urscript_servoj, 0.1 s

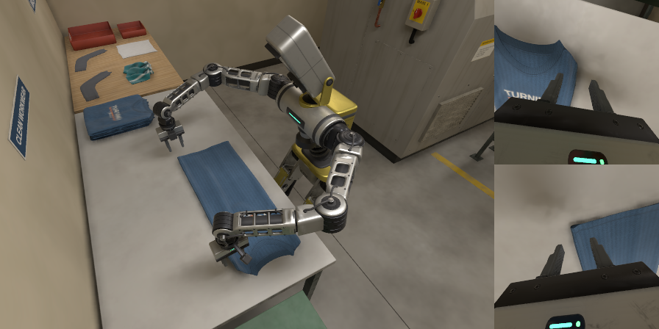R joints 98 45 -109 70 -79 84 113, 524 -330 99, -8 -1 -100, -100 0 8, 50. L joints 94 43 -102 73 97 -86 -61, 523 293 98, -8 1 -100, 100 0 -8, 50. Torso joints 380. Base. Camera 670 699 973, -31 -63 -71, -89 46 -1
servoj([1.7030, 0.7897, -1.8980, 1.2167, -1.3745, 1.4631, 1.9670]) # right
rq_move(140) # right
servoj([1.6333, 0.7551, -1.7729, 1.2690, 1.6942, -1.5047, -1.0718]) # left
rq_move(139) # left
set_torso([0.380])
set_base([0.000, 0.000, 0.0000])

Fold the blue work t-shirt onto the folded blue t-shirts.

servoj([1.7478, 0.8676, -1.8907, 1.3520, -1.4114, 1.4320, 2.0281]) # right
rq_move(136) # right
servoj([1.6656, 0.8257, -1.7577, 1.3935, 1.6658, -1.4825, -1.0144]) # left
rq_move(136) # left
